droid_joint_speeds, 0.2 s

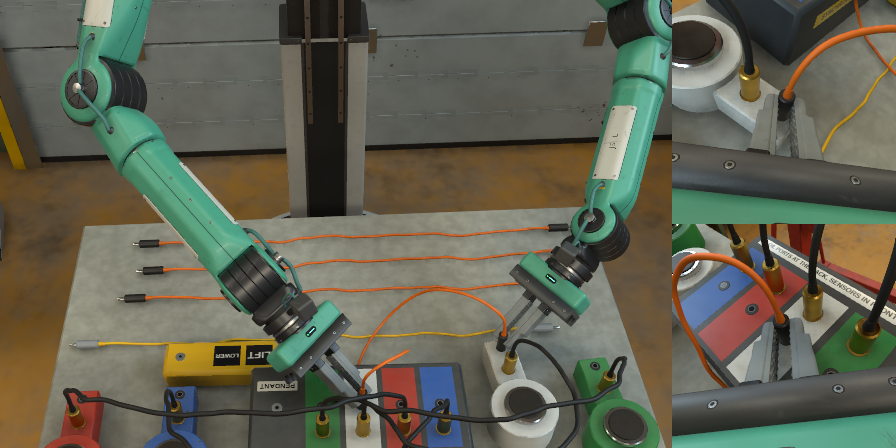R joints 42 15 -63 61 -111 20 -28, 741 14 108, 55 65 -53, 76 -65 0, 12. L joints 24 43 -50 75 -67 29 -78, 625 247 62, 49 -68 -54, -82 -58 -1, 12. Torso joints 893. Base. Camera 1355 -41 1108, -68 3 -73, 5 100 0

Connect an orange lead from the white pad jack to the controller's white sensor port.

[-0.01, 0.01, 0.00, 0.01, -0.04, -0.01, 0.02, 0.76, 0.01, -0.02, 0.00, -0.02, 0.00, 0.01, -0.02, 0.76, 0.001, 0.000, 0.000, 0.00]
